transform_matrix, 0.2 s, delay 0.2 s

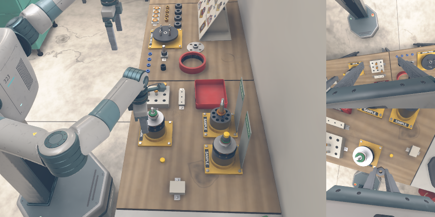R 614 -102 175, 1 0 -100, 16 -99 0, 29. L 475 262 338, 0 0 -100, 0 100 0, 128. Base. Camera 783 -798 1094, -8 65 -76, 100 5 -6
right matrix: 0.988 0.156 0.006 0.614 0.156 -0.988 0.002 -0.102 0.007 -0.001 -1.000 0.175; gripper: 0.029
left matrix: -1.000 -0.001 -0.002 0.475 -0.001 1.000 0.001 0.262 0.002 0.001 -1.000 0.338; gripper: 0.128
base: 0.000 0.000 0.000

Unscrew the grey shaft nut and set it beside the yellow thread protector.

right matrix: 0.999 0.033 -0.001 0.600 0.033 -0.999 0.003 -0.151 -0.001 -0.003 -1.000 0.081; gripper: 0.000
left matrix: -1.000 -0.001 -0.001 0.475 -0.001 1.000 0.001 0.263 0.001 0.001 -1.000 0.338
